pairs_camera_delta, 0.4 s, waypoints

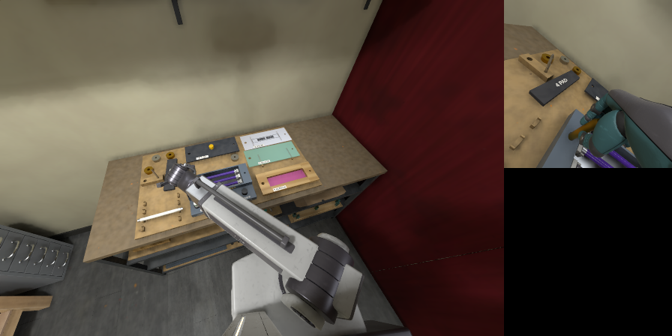R -321 62 839, -2 59 81, -30 -77 56, 8, tips 15 36 122, 24 59 122, 6 60 122, -8 28 64, -17 31 57. Base. Camera 1658, 0 -60 -80

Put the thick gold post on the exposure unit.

position x=+0 y=+6 z=+8 grip=-8 thumb thumb_x=-1 thumb_y=+9 thumb_z=-4 index index_x=+0 index_y=-3 index_z=-1 middle middle_x=+0 middle_y=-5 middle_z=-2 ring ring_x=+0 ring_y=+0 ring_z=-1 little little_x=+0 little_y=+0 little_z=+1 | base forward=+0 left=+0 turn_left=+0.0
